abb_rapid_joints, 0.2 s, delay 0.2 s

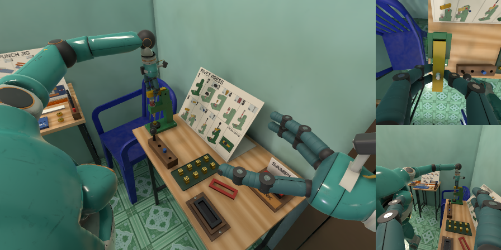R joints 52 38 12 100 -52 92 -128, 400 -147 453, -22 97 -7, 97 23 3, 126, tips 0 -75 146, 12 74 147, -12 74 147. L joints 66 86 -48 86 91 -92 107, 479 482 221, 3 4 -100, 0 -100 -4, 14, tips 0 16 145, 12 -16 146, -12 -15 146. Torso joints 470. Base. Camera 191 -274 670, 41 65 -63, 85 -53 0
T_ROB_R: MoveAbsJ [52.1,38.3,12.0,100.3,-51.8,92.3,-128.4], vmax, fine, tool0;
T_ROB_R: g_MoveTo 126.1;
T_ROB_R: Set_thumb [0.0,-74.9,145.6];
T_ROB_R: Set_index [11.5,73.6,146.7];
T_ROB_R: Set_middle [-11.5,73.6,146.7];
T_ROB_L: MoveAbsJ [65.8,86.2,-47.5,86.2,90.9,-92.0,106.8], vmax, fine, tool0;
T_ROB_L: g_MoveTo 14.2;
T_ROB_L: Set_thumb [0.0,15.7,144.9];
T_ROB_L: Set_index [11.5,-15.7,146.4];
T_ROB_L: Set_middle [-11.5,-15.5,145.7];
Set_torso [469.5];
Set_base [0.0,0.0,0.0];

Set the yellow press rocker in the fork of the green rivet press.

T_ROB_R: MoveAbsJ [52.0,38.3,12.0,100.3,-51.8,92.4,-128.4], vmax, fine, tool0;
T_ROB_L: MoveAbsJ [65.1,85.5,-47.8,85.9,90.3,-90.9,106.7], vmax, fine, tool0;
T_ROB_L: g_MoveTo 0.4;
T_ROB_L: Set_thumb [0.0,-2.9,136.6];
T_ROB_L: Set_index [11.5,1.1,139.4];
T_ROB_L: Set_middle [-11.5,0.0,139.6];
Set_base [-0.1,0.0,0.0];
